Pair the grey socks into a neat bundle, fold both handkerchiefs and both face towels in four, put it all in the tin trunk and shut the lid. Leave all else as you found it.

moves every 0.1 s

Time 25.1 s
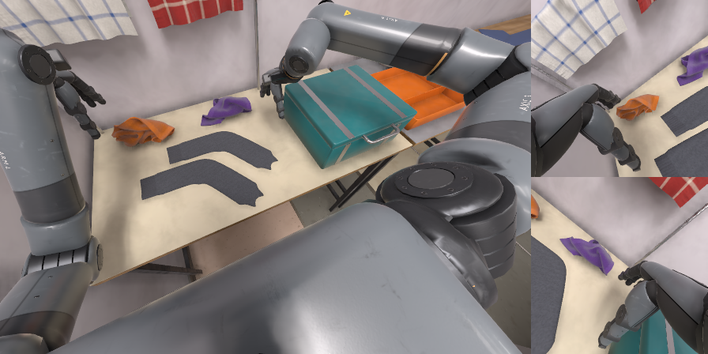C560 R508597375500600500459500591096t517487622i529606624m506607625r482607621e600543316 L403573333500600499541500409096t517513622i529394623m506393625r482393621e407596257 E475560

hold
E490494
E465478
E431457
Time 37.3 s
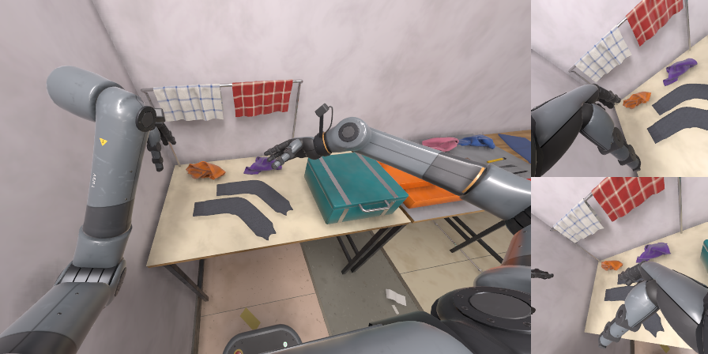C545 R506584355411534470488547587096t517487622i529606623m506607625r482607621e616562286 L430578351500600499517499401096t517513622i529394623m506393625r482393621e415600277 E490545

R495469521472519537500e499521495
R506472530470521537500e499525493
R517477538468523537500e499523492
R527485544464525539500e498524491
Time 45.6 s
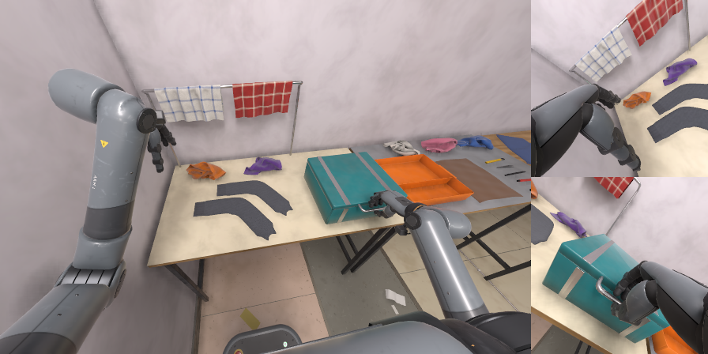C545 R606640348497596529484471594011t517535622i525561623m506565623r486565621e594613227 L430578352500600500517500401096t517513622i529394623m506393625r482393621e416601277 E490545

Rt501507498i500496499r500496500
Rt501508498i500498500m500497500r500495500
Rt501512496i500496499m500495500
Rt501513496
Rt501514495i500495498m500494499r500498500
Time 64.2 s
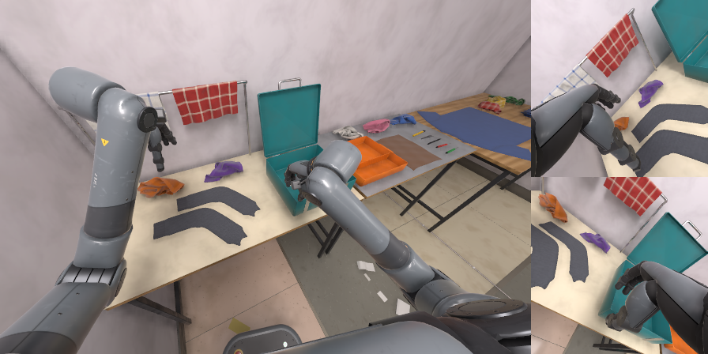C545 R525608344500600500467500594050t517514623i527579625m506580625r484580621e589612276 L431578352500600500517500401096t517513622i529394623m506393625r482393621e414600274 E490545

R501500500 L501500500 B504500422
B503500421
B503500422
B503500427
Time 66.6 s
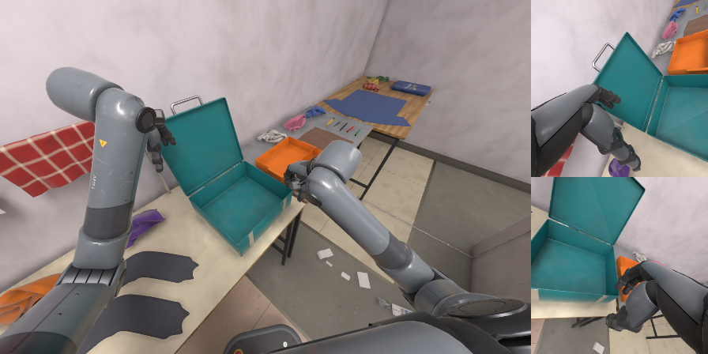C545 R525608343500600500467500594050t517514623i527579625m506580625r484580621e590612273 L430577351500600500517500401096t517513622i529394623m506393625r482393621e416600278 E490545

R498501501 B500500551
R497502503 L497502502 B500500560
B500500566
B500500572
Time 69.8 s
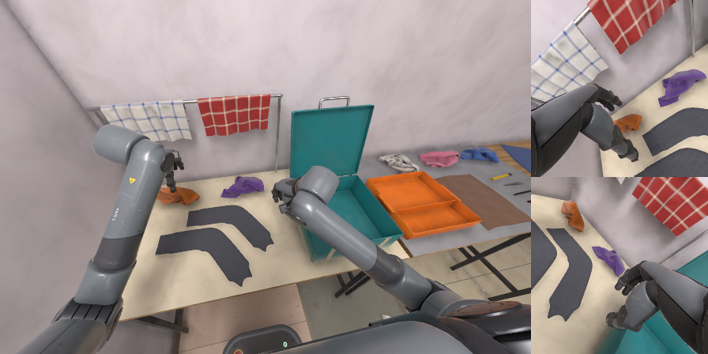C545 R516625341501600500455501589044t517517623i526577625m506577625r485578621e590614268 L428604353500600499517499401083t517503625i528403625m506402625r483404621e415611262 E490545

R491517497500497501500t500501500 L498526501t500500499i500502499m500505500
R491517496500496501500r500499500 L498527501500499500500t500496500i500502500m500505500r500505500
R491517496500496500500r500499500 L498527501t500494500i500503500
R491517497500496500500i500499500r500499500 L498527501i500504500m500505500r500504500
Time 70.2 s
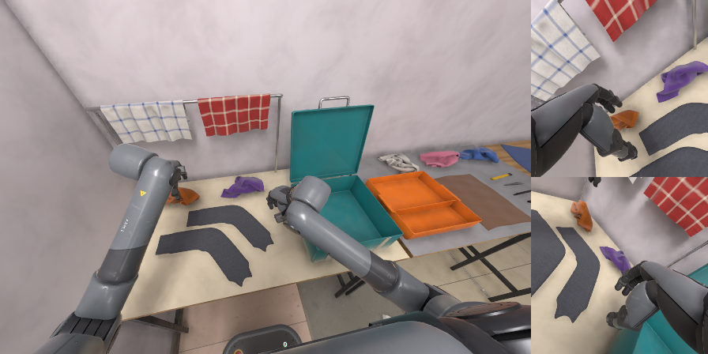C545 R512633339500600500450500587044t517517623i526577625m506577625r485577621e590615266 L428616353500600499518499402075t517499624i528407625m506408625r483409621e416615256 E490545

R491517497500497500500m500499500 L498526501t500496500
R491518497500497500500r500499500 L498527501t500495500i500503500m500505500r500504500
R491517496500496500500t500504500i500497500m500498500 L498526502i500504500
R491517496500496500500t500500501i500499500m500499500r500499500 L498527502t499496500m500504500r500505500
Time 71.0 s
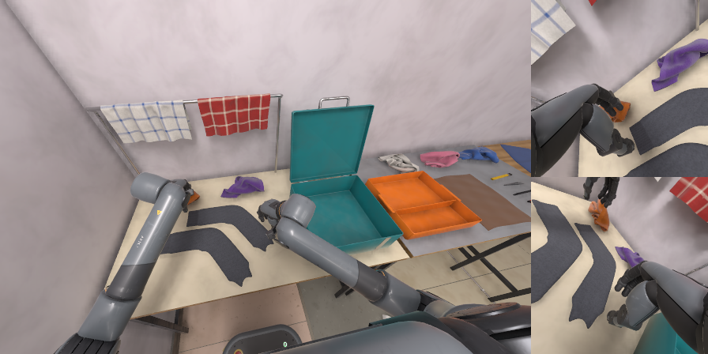C545 R504647336500600500442500581039t517519624i526574624m506575625r485576621e588617263 L426637355500600499518499402058t517490624i527415625m506417625r484417621e417619247 E490545

R491517497500497500500 L498526502t500496500i500504500
R491518496500497500500r500499500 L498527501t500496500i500504500m500505500r500505500
R491517496500496500500t500501500i500499500m500499500 L498527501t500496500i500504500m500503500
R491517496500496500500i500499500r500499500 L498526501501499500500i500502500r500504500
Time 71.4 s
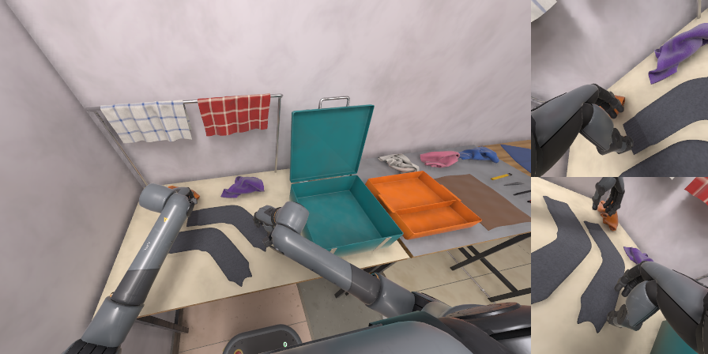C545 R500655335500600500437500578039t517519624i526574625m506574625r485575621e586618262 L425650355500600499518499402047t517485624i527420625m506422625r485422621e419620245 E490545

R491517497500497500500t500505500i500498500m500499500 L498526501t500492499i500505499m500503499r500503500
R491517497500497500500t500501500m500499500r500499500 L498527501t500497500i500505500m500505500r500504500
R491517497500496501500 L498527502t500497500i500505500m500504500
R491516497500496501500t500499500 L498524502t500498500i500501500m500501500
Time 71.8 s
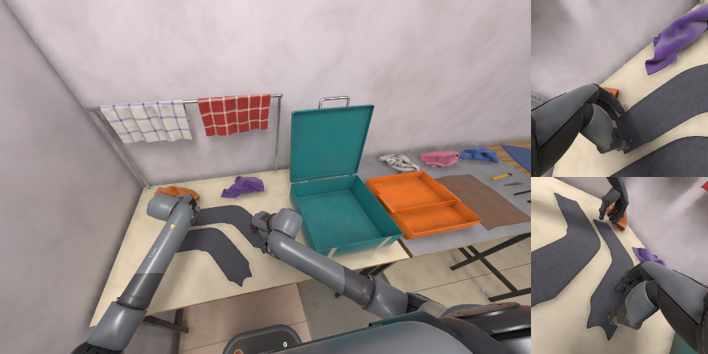C545 R496663333500600500433500574036t517521624i526573625m506573625r485574621e585619262 L424662356500600500519500402038t517480623i526426625m506427625r485426621e420621243 E490545

R495509498 L499515501t501492499i500504499m500502499
R498502499 Lt500499500i500501500m500501500
Lt500497500i500503500m500502500
Lt499503501i500499501m500499501
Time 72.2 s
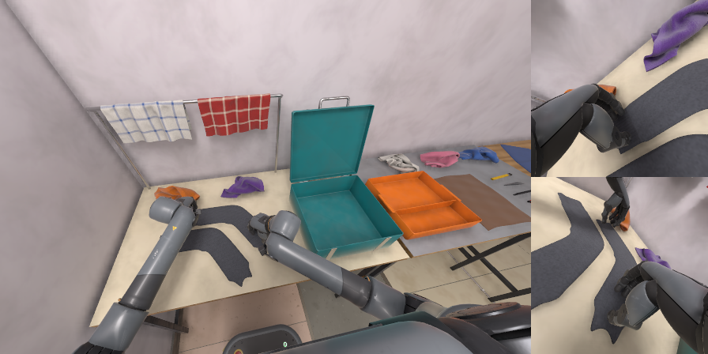C545 R495664333500600500432500574036t517521624i526573625m506573625r485574621e584619262 L424664356500600500519500402032t517477623i526428624m506428624r485426621e421621243 E490545

Li500499500m500499500
Lt500503500i500499500
R501500501
hold
R501500500
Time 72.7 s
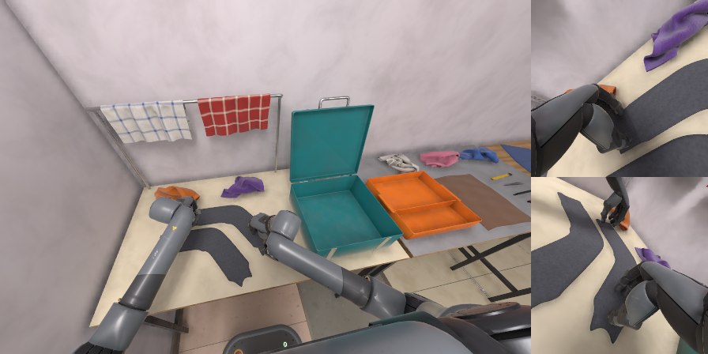C545 R495664333500600500432500574036t517521624i526573625m506573625r485574621e584619262 L424664356500600500519500402036t517480623i526427625m506427624r485426621e421621243 E490545

hold
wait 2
R500502500 L500502500
R500504500 L500504500
R500505500 L500505500
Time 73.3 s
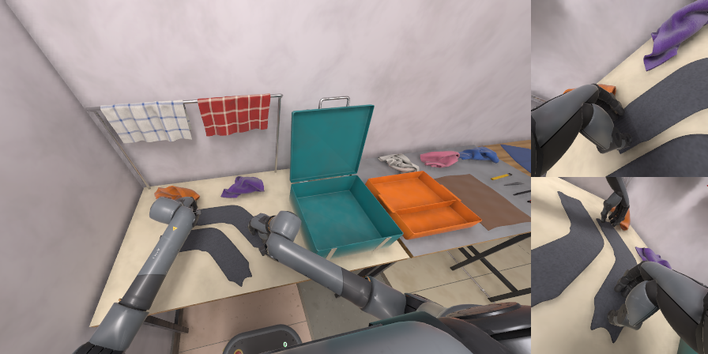C545 R495665333500600500432500574036t517521624i526573625m506573625r485574621e584619262 L424665356500600500519500402036t517480623i526427625m506427624r485426621e421621243 E490545

R500505500 L500505500
R500505500 L500505500
R500504500 L500504500
hold
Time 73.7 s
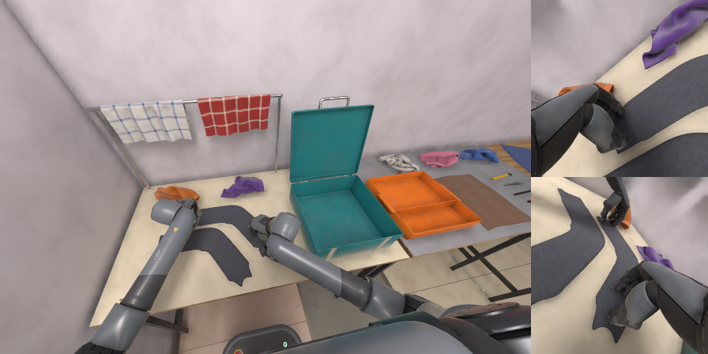C545 R495667333500600500432500574036t517521624i526573625m506573625r485574621e584620262 L424667356500600500519500402036t517480623i526427625m506427624r485426621e421621243 E490545

R500501499 L500501499
hold
L500500500
hold
hold
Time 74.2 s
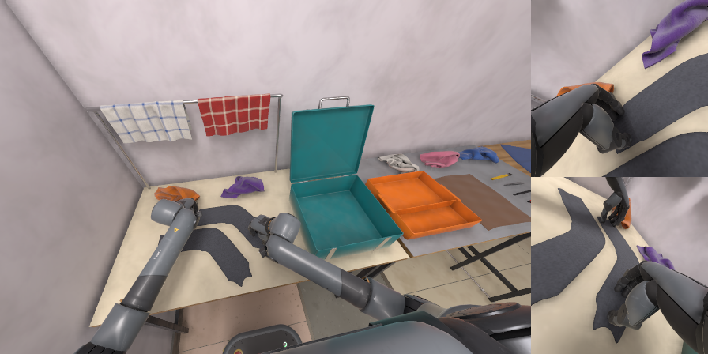C545 R495667333500600500432500574036t517521624i526573625m506573625r485574621e584620262 L424667356500600500519500402036t517480623i526427625m506427624r485426621e421621243 E490545

R500501500 L500501500
R500502500 L500502500
R500503500 L500502500
R500504500 L500503500
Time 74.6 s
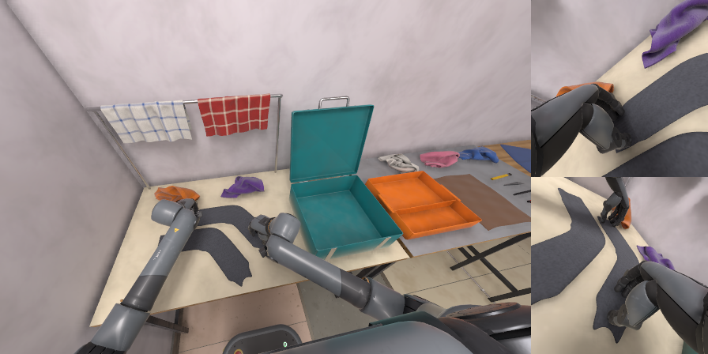C545 R495668333499600500432500574036t517520624i526573625m506573625r485574621e583620262 L424668356500600500519500402036t517480623i526427625m506427624r485426621e421622243 E490545

hold
hold
R500502500i500501500 L500502500
R500501500t500502500i500499500m500498500r500498500 L500501500t500498500i500502500m500502500r500502500
R500500500t501505500i500498500m500499500r501494500 Lt500495500m500501500r501506500
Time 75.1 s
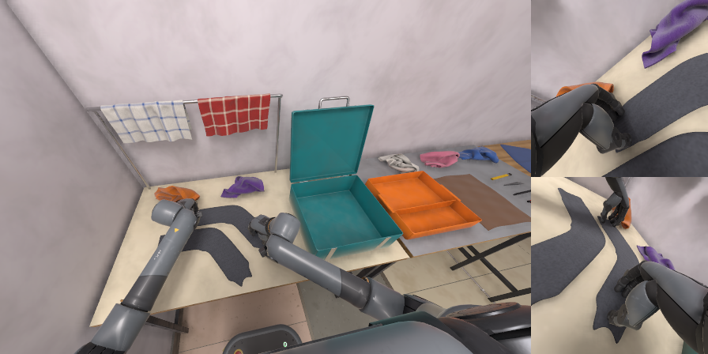C545 R495667333500600500432500574036t517520624i526573625m506573624r485573621e583620262 L424668356500600500519500402036t517480623i526428625m506427624r485427621e421622243 E490545

Rt501510498i500495499m500498499 Lt501490498i500505499m500502499
Rt501512498i499493499m500496499r500495500 Lt501487497i499507498m500503499r500505500
Rt501510498i499493499r500497500 Lt501488498i499507499m500504500
Rt500508498i500495499m500496499r500497500 L500500500t500491498i500505499r500502500
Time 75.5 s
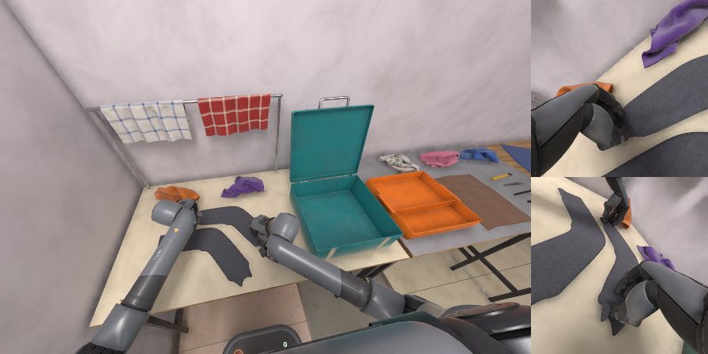C545 R495667333500600500432500574019t518532622i525566624m506569624r486567621e584620262 L424668356500600500519500402018t518467621i525434623m506431623r486433621e422622243 E490545

Rt500506498i500495499m500496499r500497500 Lt500494499i500504500m500503500r500502500
Rt500504499m500497500r500497500 Lt500496499i500504499m500504499r500504500
Rt500504500i500497500m500497501 Lt500497500i500504500
Rt500504499i500497499m500497500r500498500 Lt500497500i500503500m500503500r500503500
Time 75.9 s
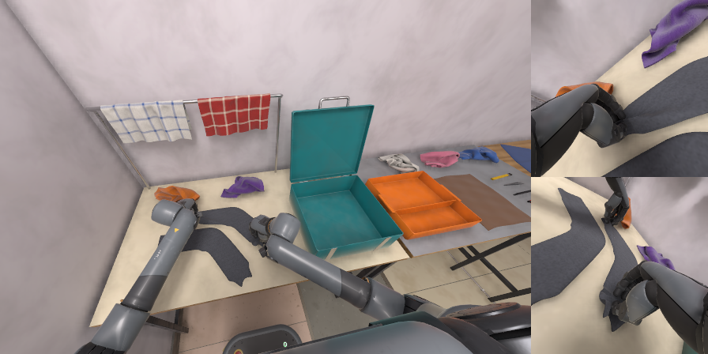C545 R495667333500600500432500574009t518538620i525561623m506565624r486563621e584620262 L424668356500600500519500402007t518461620i525439623m506435623r486437621e422622243 E490545

Rt500504499i500496499m500496499r500497500 Lt500497499i500503500m500503500r500502500
Rt500504499r500497500 Lt500496499i500504499m500503500r500503500
Lm500503500r500503500
Rt500503500i500498500m500498500r500498500 Lt500496499i500503499m500503500r500503500
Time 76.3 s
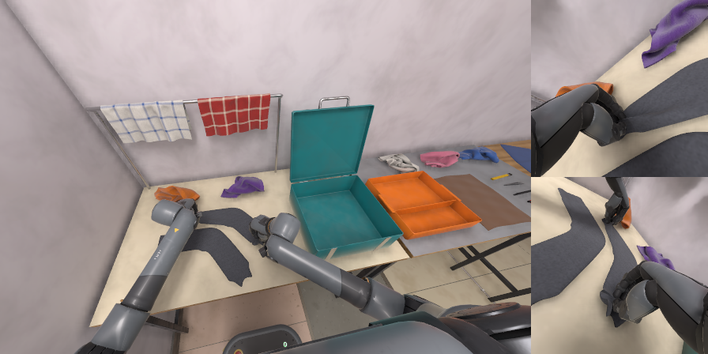C545 R495667333500600500432500574001t518542620i525558622m506562623r486560621e584620262 L424668356500600500519500402002t518458620i525442623m506438623r486440621e422621243 E490545

Li500503499
Ri500497500m500498500r500498500 Li500504499m500502500r500502500
Rt501504499i500496500m500497500r500498500 Lt501496499
Rr500498500 Li500505499
Ri500496499m500497500r500498500 Lt501495499m500502500r500501500
Rt501505498i500495498m500497499r500497500
Lt501494498i500505498r500502500
Li499506498m500502499
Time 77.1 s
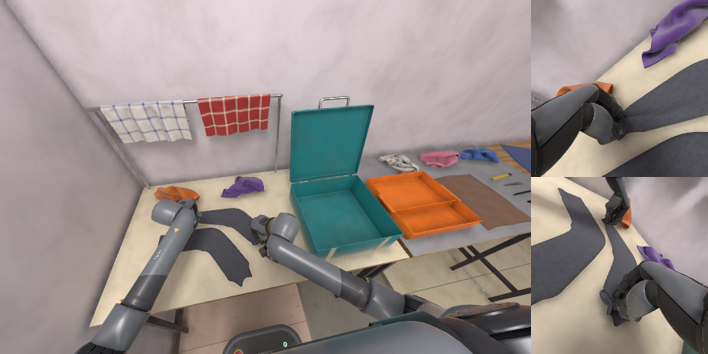C545 R495667333500600500432500574000t518543620i524557623m506558623r487555621e584620262 L424668356500600500519500402000t518457621i525442623m506442623r487444621e422621243 E490545

Rm500498500
hold
Lm500501500
Rt501506498i500494498
Rr500499500 Lt501494498
Rm500498499
Lr500501500
L500499500t501493498
R500495500 L500494500
R500489500 L499489500i499507498m500502499e494498500
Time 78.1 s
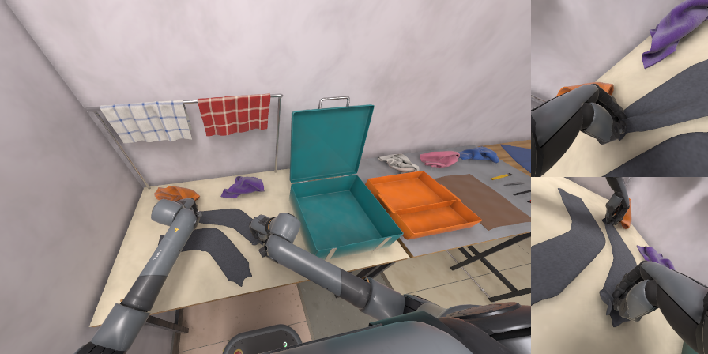C545 R495667333500600500432500574000t518544620i524557623m506557623r487554621e584620262 L424667356500600500519500402000t518457621i525442624m506443623r487446621e421621243 E490545

R500486500 L500486500
R500486500 L500485499
R499485499 L499484498i499508498r500501500
R498483497 L497483497
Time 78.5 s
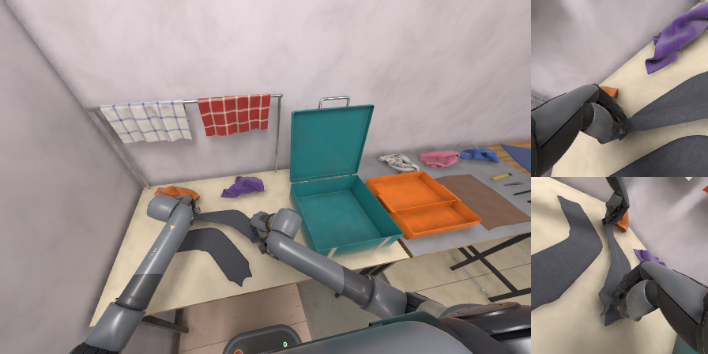C545 R495662333500600500432500574000t518544620i524557623m506556623r487554621e584619263 L424661356500600500519500402000t518457621i524442624m506443623r487446621e419621243 E490545

R497482495 L497482496t501492497m500502500
R497482495 L497483495
R497482495 L497483495m500502500r500501500
R496483495 L497483494t501491497i499508497m500502499
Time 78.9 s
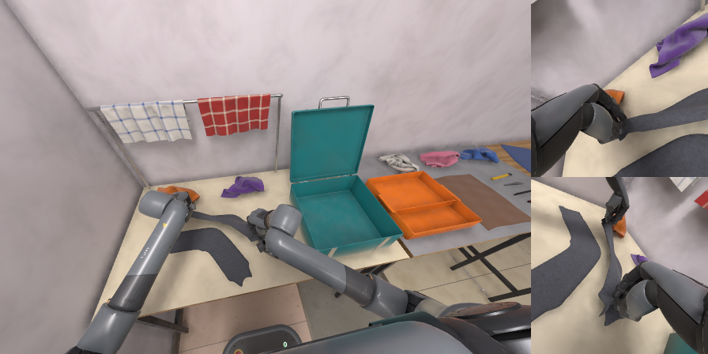C545 R494653331500600500432500574000t518544620i524557623m506556623r487554621e584619264 L423653354500600500519500402000t517458621i524443624m506444624r487447621e418620242 E490545

R494486492 L494486492
R492490488 L491490488m500502499
R491492486 L491491486
R490492485 L491492486
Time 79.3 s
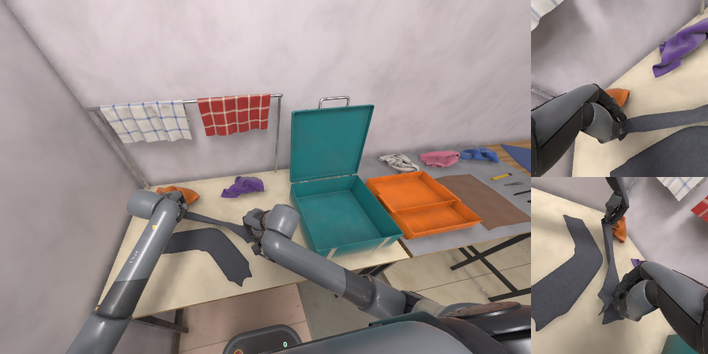C545 R491648327500600500432500574000t518544620i524557623m506556623r487554621e582620263 L420649350500600500519500402000t517457622i524443624m506444623r487448621e415620238 E490545

R490496485 L490496485
R489500485 L490500485
R489502484 L489502484
R489501484 L489502484
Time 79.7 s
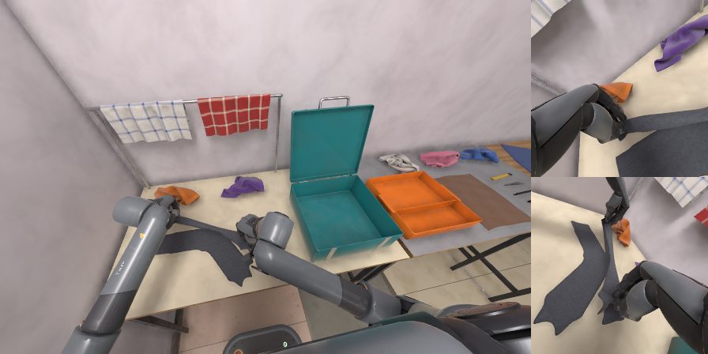C545 R486647320500600500432500574000t517544620i524557623m506556623r487554621e580621261 L415647343500600500519500402000t517457622i524443624m506444623r487448621e414620232 E490545

R489502484 L489501484
R490503484 L489502485
R491507487 L491507487
R492512489 L492512489
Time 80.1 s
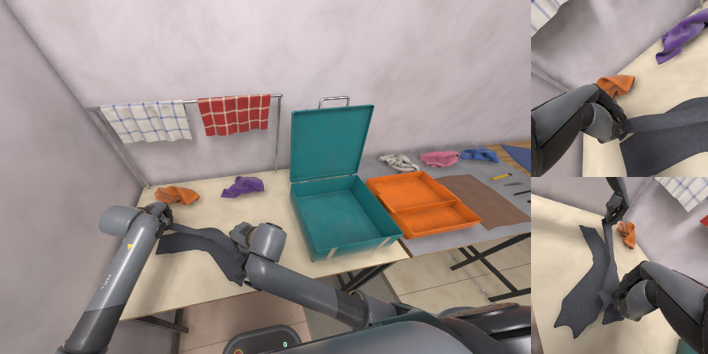C545 R482648314500600500432500574000t518544620i524557623m506556623r487554621e577623259 L411648337500600500519500402000t517457622i524443624m506444623r487448621e413619225 E490545

R493515490 L493514490
R494514491 L493514490
R496508494 L496509494
hold
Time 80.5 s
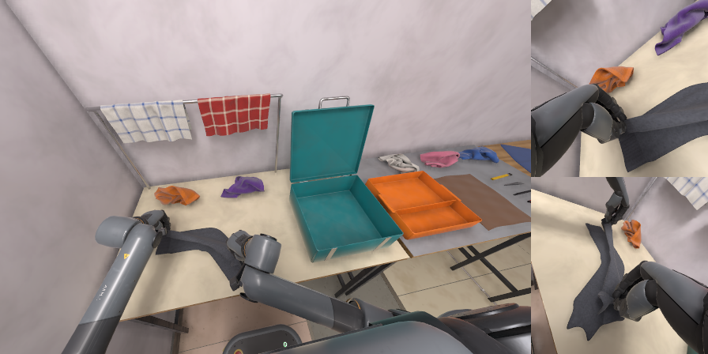C545 R479654310500600500432500574000t517544620i524557623m506556623r487554621e576623256 L408654333500600500519500402000t517457622i524443624m506444623r487448621e413619220 E490545

hold
hold
hold
hold
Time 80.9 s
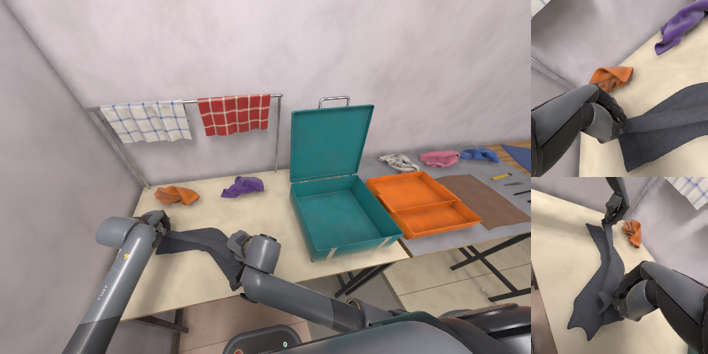C545 R479654310500600500432500574000t518544620i524557623m506556623r487554621e576623256 L408654333500600500519500402000t517457622i524443624m506444623r487448621e413619220 E490545

R497505499 L498505498
R495511498 L497510496
R494513498 L497513495
R493513498 L498513495
